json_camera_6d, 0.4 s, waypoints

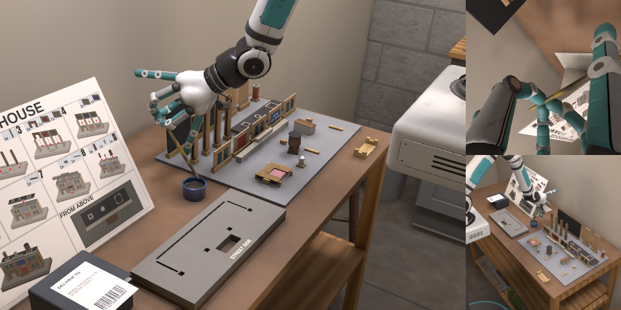R -166 -84 1188, -82 45 36, -26 27 -93, 3, tips 0 -8 132, 100 -32 140, 6 8 133, -6 8 133, -100 -33 140. Base. Camera 690, 4 -87 -49
{"arm": {"position": [-0.166, -0.084, 1.188], "rotation": [0.511, 0.853, 0.107, -0.259, 0.272, -0.927], "gripper": 0.003, "thumb": [0.000, -0.008, 0.132], "index": [0.100, -0.032, 0.140], "middle": [0.006, 0.008, 0.133], "ring": [-0.006, 0.008, 0.133], "little": [-0.100, -0.033, 0.140]}, "base": [0.000, 0.000, 0.000]}

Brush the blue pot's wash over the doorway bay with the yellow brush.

{"arm": {"position": [-0.167, -0.063, 1.200], "rotation": [0.512, 0.853, 0.100, -0.266, 0.268, -0.926], "gripper": 0.000, "thumb": [0.000, -0.001, 0.127], "index": [0.100, -0.032, 0.140], "middle": [0.000, 0.003, 0.127], "ring": [-0.002, 0.004, 0.129], "little": [-0.100, -0.032, 0.140]}, "base": [0.000, 0.000, 0.000]}
